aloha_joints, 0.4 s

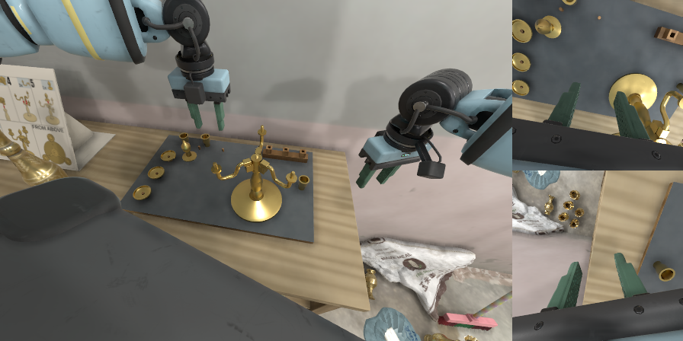R joints 121 22 -97 85 -83 86 -156, 542 -92 127, -1 0 -100, -63 78 0, 45. L joints 148 55 -117 106 -72 86 63, 478 306 204, 0 -1 -100, 29 -96 1, 46. Torso joints 427. Base. Head 26 50. Camera 173 33 491, 58 28 -76, 43 -90 0
[2.575, 0.956, -2.043, 1.849, -1.254, 1.495, 1.095, 0.42, 2.111, 0.387, -1.690, 1.485, -1.453, 1.510, -2.731, 0.41, 0.427, 0.000, 0.000, 0.000, 0.449, 0.869]

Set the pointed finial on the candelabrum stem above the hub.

[2.515, 1.105, -2.097, 1.742, -1.357, 1.478, 0.859, 0.42, 2.110, 0.385, -1.690, 1.483, -1.452, 1.510, -2.732, 0.41, 0.427, 0.000, 0.000, 0.000, 0.448, 0.869]
